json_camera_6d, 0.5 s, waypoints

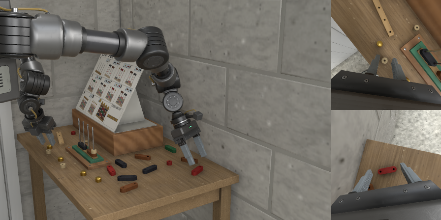R 109 163 1423, 41 91 0, -52 23 -82, 79. L -457 122 1606, 14 73 66, 95 8 -29, 34. Camera 589, -1 -96 -26
{"right": {"position": [0.109, 0.163, 1.423], "rotation": [0.753, -0.336, -0.566, -0.518, 0.228, -0.825], "gripper": 0.079}, "left": {"position": [-0.457, 0.122, 1.606], "rotation": [0.267, -0.676, 0.687, 0.953, 0.078, -0.293], "gripper": 0.034}}

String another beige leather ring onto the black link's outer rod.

{"right": {"position": [0.110, 0.162, 1.422], "rotation": [0.756, -0.335, -0.562, -0.514, 0.227, -0.827], "gripper": 0.079}, "left": {"position": [-0.458, 0.153, 1.614], "rotation": [0.266, -0.672, 0.691, 0.953, 0.076, -0.294], "gripper": 0.009}}
